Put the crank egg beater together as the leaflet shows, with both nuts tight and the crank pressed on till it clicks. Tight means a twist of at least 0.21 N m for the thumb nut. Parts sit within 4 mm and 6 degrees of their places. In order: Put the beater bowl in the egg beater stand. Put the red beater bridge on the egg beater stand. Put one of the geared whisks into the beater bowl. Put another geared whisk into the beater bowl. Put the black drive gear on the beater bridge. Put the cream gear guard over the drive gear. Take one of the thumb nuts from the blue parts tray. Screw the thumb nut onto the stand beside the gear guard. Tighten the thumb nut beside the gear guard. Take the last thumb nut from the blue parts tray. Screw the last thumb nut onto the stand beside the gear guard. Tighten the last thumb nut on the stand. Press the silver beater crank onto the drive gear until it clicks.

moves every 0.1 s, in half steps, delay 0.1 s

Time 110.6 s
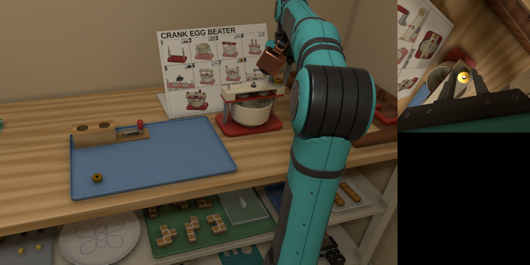C534 R568628512500600500594500466037

R499498497500500500500
R499498497500524500478
R499498497500568500500
R501498498500610500500
R499498497500634500500
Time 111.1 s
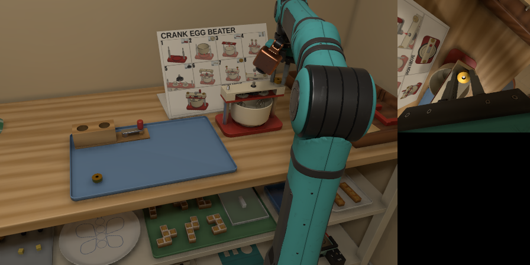C534 R569628512500600500574500433026

R499498497500644500500
R499498497502646501500
R499498497502646501500
R499498497502646501500
R499498497500646500500
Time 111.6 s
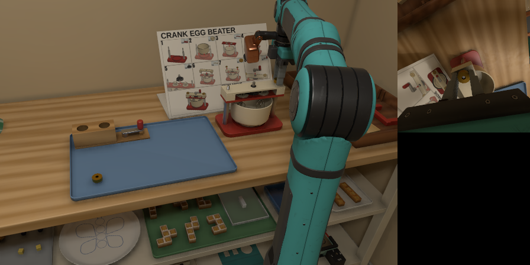C534 R569628512500600500491500400025

R499498497500646500500
R499498497500644500500
R499498497500644500500
R499498497500646500500
R499498497500646500500
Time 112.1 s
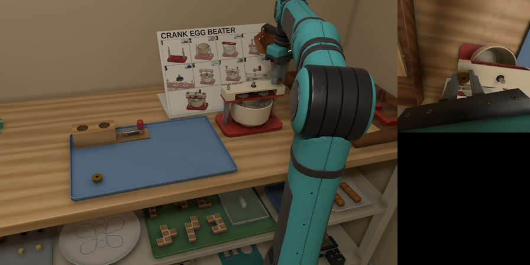C534 R569628512500600500410500457025

R499498497500646500500
R499498497500646500500
R499498497500646500500
R499498497500646500500
R499498497500646500500
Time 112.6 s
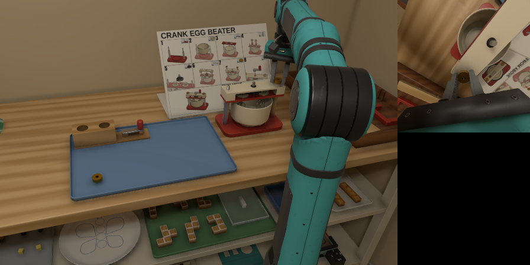C534 R569628512500600500417500556025

R499498497500644500500
R499498497500644500500
R499498497500646500500
R499498497500646500500
R499498497500646500500
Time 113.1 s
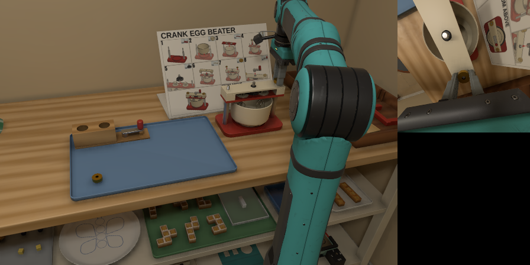C534 R569628512500600500505500600025

R499498497500646500500
R499498497500646500500
R499498497500646500500
R499498497499646502500
R499498497499620502500
